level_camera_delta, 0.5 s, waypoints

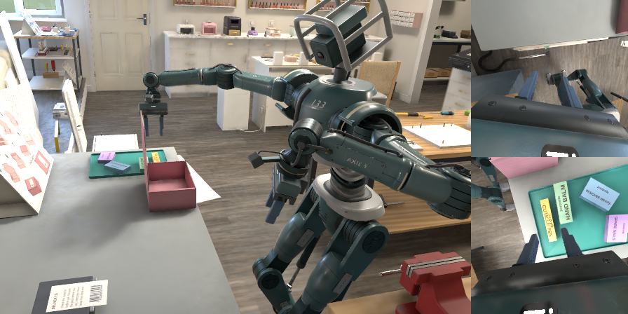R -297 568 1535, 8 94 -33, -96 -1 -28, 46. L 106 474 808, -24 95 19, 7 -18 98, 44. Base. Camera 688, 2 39 92, 100 -5 0

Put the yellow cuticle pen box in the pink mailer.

R503551488500500500497 L499500500500500499500 B500500500
